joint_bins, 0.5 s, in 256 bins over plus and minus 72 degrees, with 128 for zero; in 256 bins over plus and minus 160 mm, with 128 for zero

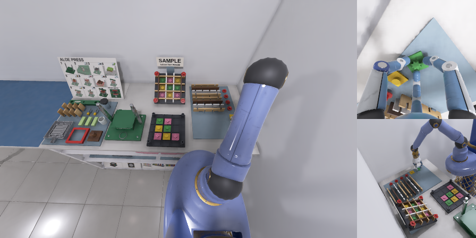R joints 14 38 -23 111 25 35 -158, 425 -235 31, 0 -1 -100, -25 97 -1, 33, tips 0 -24 147, 21 12 147, -21 13 147. Torso joints 524. Base. Head 1 57. Camera 10 153 735, 54 1 -84, 2 -100 0

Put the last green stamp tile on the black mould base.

130 128 130 128 126 127 130 46 128 131 128 125 126 128 131 126 128 127 128 128 128 128 128
